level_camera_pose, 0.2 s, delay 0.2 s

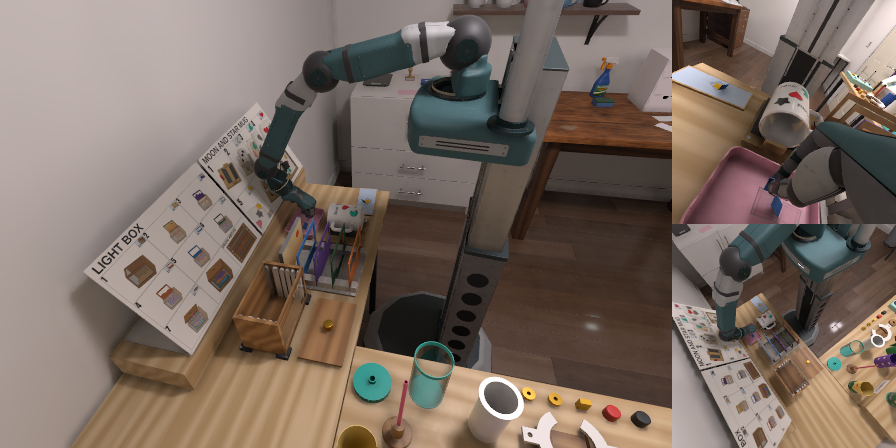R -135 794 973, 4 97 23, 89 7 -45, 0, tips 15 41 124, 17 51 125, 7 44 63. Base. Camera 849, -3 65 76, 100 5 0
R466699493504597523589507455000t500500500i500500500m500500500 B500500500

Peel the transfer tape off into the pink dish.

R467701493503597523589508455001t503512496i502488495
